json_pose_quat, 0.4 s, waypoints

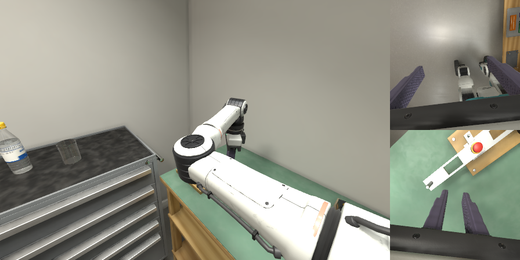R 471 -521 132, 1 0 -100, 70 -72 0, 29. L 409 163 319, 0 0 -100, 0 -100 0, 128. Base. Head -40 25. Camera 141 -59 559, 70 -58 -42, -64 -77 0
{"right": {"position": [0.471, -0.521, 0.132], "rotation": [0.001, -0.927, -0.376, -0.004], "gripper": 0.029}, "left": {"position": [0.409, 0.163, 0.319], "rotation": [0.000, 1.000, 0.001, 0.000], "gripper": 0.128}, "base": [0.000, 0.000, 0.000], "head": [-0.696, 0.437]}

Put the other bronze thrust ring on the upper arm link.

{"right": {"position": [0.409, -0.554, 0.128], "rotation": [0.001, -0.994, -0.114, -0.001], "gripper": 0.038}}
